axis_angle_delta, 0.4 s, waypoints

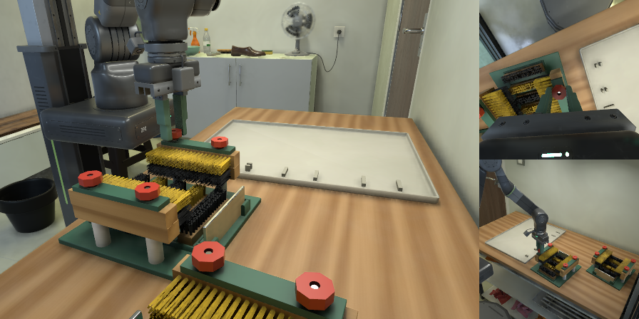R 395 -294 122, 0 0 -100, 28 96 0, 27. Base. Camera 693 -799 301, -30 88 -38, 95 32 -1

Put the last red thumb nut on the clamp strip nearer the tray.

position: -0.1 0.1 -0.1; rotation: 0.12 0.06 -0.99 0.5; gripper: 3.8
